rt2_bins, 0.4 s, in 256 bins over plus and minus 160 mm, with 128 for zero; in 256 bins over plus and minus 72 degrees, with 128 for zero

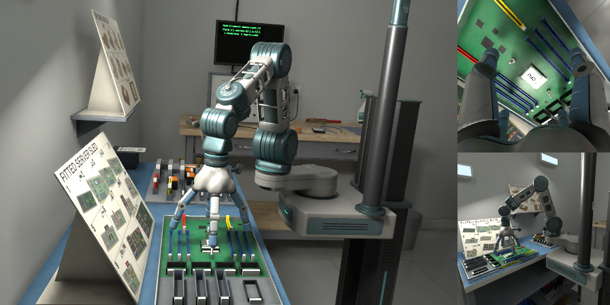R 425 297 71, 2 0 -100, 1 100 0, 160, tips 0 -94 158, 94 0 157, 0 93 158, -94 0 157. Base. Camera 513 1277 486, -12 -97 -22, -99 11 7

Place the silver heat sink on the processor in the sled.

0 135 91 154 128 128 112 45 128 145 128 113 128 128 128 112 128 144 128 128 128 128 128
